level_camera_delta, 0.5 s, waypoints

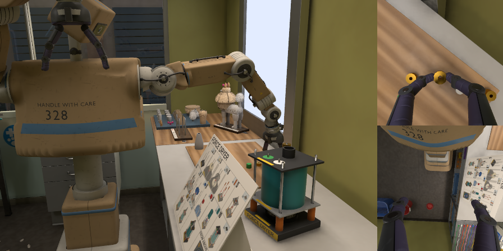R -287 52 824, 0 100 0, 99 0 17, 126, tips 0 -74 146, 0 74 147. L 378 517 1348, 18 96 21, 77 0 -64, 19, tips 0 18 145, 0 -17 146. Base. Camera 576, 0 26 97, 100 2 0

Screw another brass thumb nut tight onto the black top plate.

R500500499 L482407421499427501485t500483493i500524490 B500500500
